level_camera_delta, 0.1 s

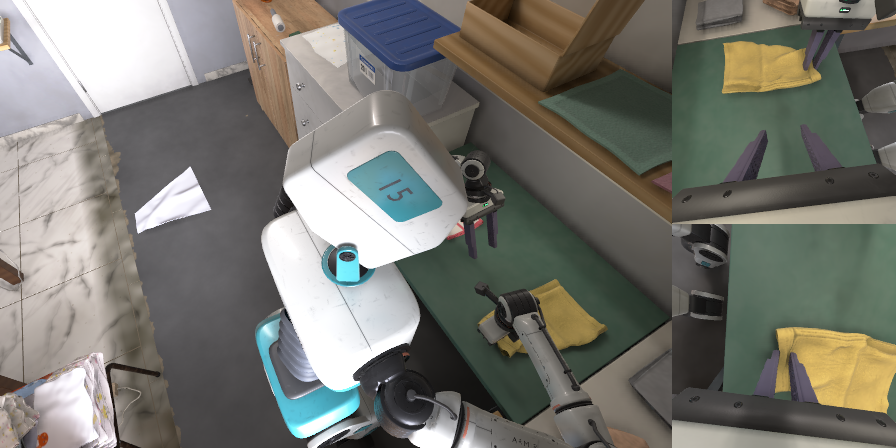R 394 997 334, 16 98 8, 87 -18 47, 19. L 386 912 560, 23 88 -41, -88 0 -48, 62. Base. Camera 1452, -3 81 58, 100 4 0

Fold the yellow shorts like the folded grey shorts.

R503502501502500498497 L500500500 B500500500
